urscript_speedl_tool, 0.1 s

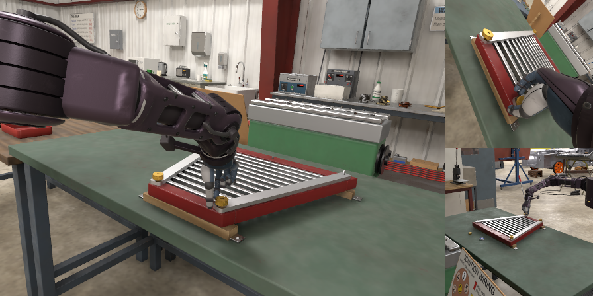R -4 261 561, 1 100 0, 13 0 99, 30, tips 12 18 104, 20 60 105, 6 60 105, -8 34 56, -18 33 49. Base. Camera 335, 2 27 96, 100 -7 0

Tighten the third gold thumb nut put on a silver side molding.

speedl(in_tool([-0.179, 0.015, -0.004, 0.00, 0.00, 0.00]), a=5)
rq_move(164)
set_thumb([0.000, 0.000, 0.000])
set_index([0.000, 0.000, 0.000])
set_middle([0.000, 0.000, 0.000])
set_ring([0.000, 0.000, 0.000])
set_little([0.000, 0.000, 0.000])
set_base([-0.001, 0.003, 0.01])
